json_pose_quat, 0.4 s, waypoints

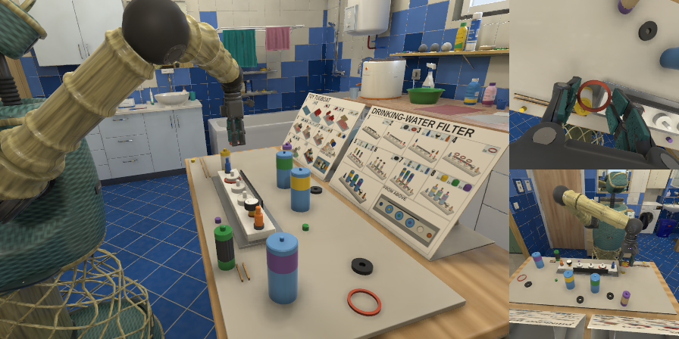R 684 79 148, 1 1 -100, 2 -100 -1, 54. Base. Camera 495 -935 431, 23 90 -37, 96 -26 -5
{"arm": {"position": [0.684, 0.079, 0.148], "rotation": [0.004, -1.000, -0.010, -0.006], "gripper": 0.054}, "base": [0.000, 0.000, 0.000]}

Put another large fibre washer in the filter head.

{"arm": {"position": [0.648, -0.085, 0.134], "rotation": [0.001, -1.000, -0.010, -0.003], "gripper": 0.052}}
